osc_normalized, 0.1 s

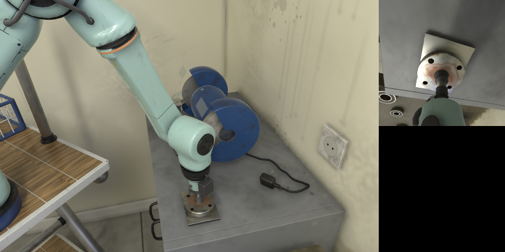R 640 272 21, 1 5 -100, 25 97 5, 40. Camera 911 -131 542, -49 70 -52, 83 55 -6

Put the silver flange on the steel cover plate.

[0.002, -0.001, 0.035, 0.016, -0.012, 0.000, -1.00]
